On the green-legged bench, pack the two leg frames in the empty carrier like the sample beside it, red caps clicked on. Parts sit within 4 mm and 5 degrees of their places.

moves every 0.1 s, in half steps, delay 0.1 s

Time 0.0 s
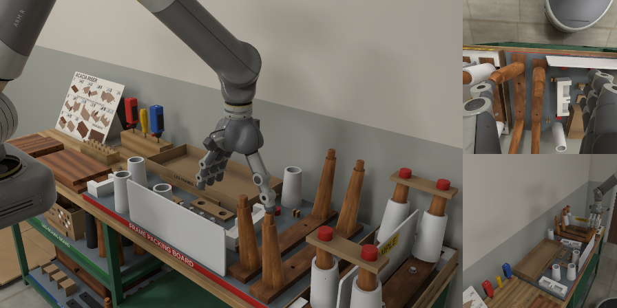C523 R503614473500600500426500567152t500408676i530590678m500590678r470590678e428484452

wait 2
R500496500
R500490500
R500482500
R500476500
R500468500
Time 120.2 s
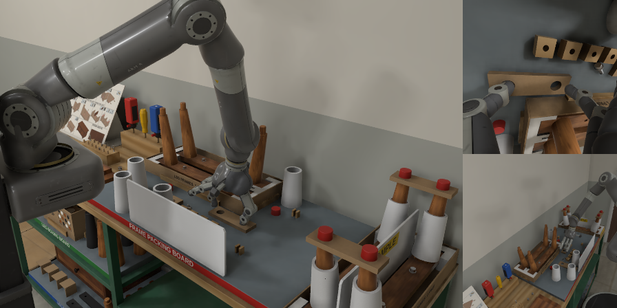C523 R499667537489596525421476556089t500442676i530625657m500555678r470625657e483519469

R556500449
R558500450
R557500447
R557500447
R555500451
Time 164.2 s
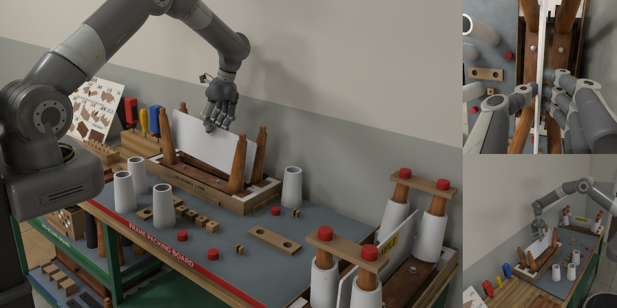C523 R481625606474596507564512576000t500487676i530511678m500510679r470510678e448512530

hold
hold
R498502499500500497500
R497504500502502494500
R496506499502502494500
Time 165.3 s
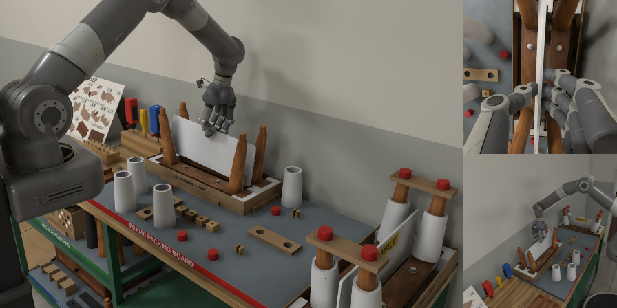C523 R480627606479597509566507575000t500487676i530511678m500510679r470510678e446510530

R503518495
R501516498
R500516500
R500518500
R500516500
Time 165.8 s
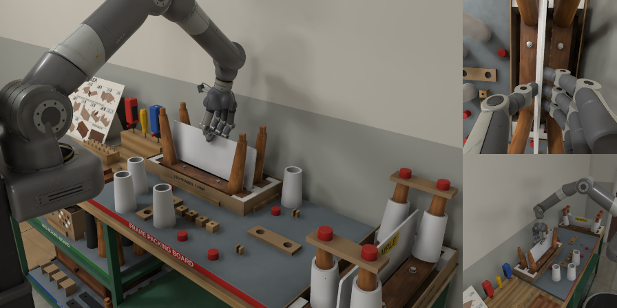C523 R481632606479597509566508575000t500487676i530511678m500510679r470510678e447513531

R499516502498500499500
R494518505498500496500
R491522506496500495500t500509497m500493497r500496499
R488528506495500497500
R488532506495500497500
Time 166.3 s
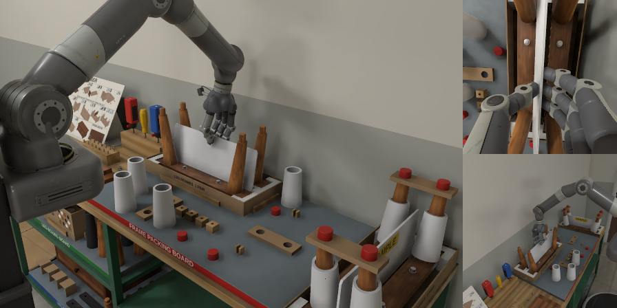C523 R481634606482598507567507574000t500488675i530511677m500510678r470510678e446514533

R489528505495500497500
R490526503
R490528503
R492530501
R490530503497500498500
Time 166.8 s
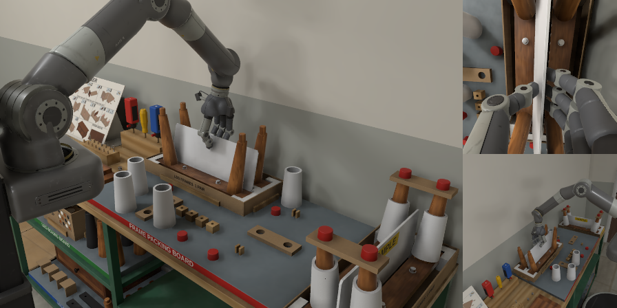C523 R480639607485599505567507574000t500488675i530511677m500510678r470510678e445516535

R489532502495500497500
R487536505493500495500
R485534507493500495500
R488526506495498497500
hold
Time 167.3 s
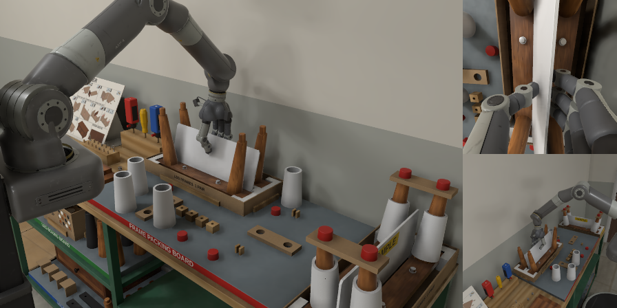C523 R479643608488599501568507573000t500488675i530511677m500510678r470510678e443519539

R490516500
Rt500507498i500495499m500492497r500494498
R490514500
R493506500
R496496499
R499486502
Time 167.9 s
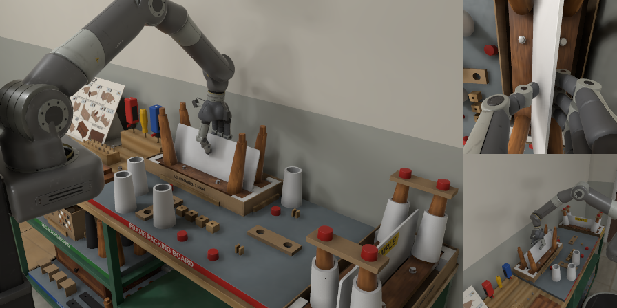C523 R479644608489599500567507574000t500488675i530511678m500511678r470510679e442519539

R503478502
R504470501
R503468500
R500466500
R500470500
